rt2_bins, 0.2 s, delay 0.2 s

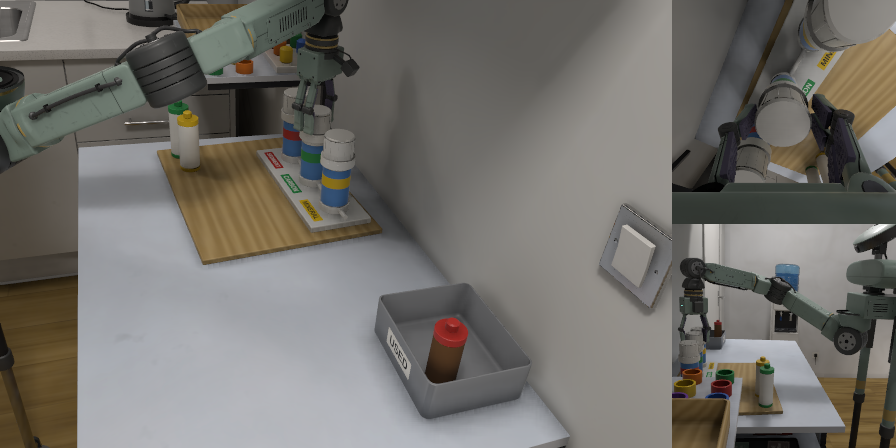R 813 21 169, 0 0 -100, -84 -55 0, 68. Base. Camera 427 -1079 652, 32 78 -53, 94 -33 8

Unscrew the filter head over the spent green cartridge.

0 128 128 128 128 128 128 152 128 128 128
